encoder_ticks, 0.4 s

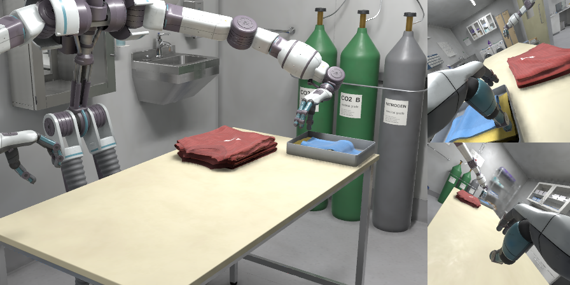R joints 45 77 -42 67 153 -79 -103, 577 -609 183, 18 46 -87, 30 81 50, 60, tips 21 18 153, 30 98 155, 6 98 155. L joints 91 52 -112 35 -13 89 69, 695 551 100, -7 -35 -93, -19 92 -33, 111, tips 21 8 154, 30 -124 155, 6 -124 155. Torso joints 531. Base. Camera 2035 -1506 764, -64 71 -29, 74 67 0
2554,2925,1565,2812,3790,1154,881,60,21,18,153,30,98,155,6,98,155,3078,2635,773,2443,1901,3057,2828,111,21,8,154,30,-124,155,6,-124,155,531,0,0,2048

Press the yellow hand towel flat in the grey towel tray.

2554,2926,1565,2812,3790,1154,881,60,21,18,153,30,98,155,6,98,154,3067,2622,777,2424,1904,3060,2823,112,20,8,153,30,-124,155,6,-124,155,531,0,0,2048
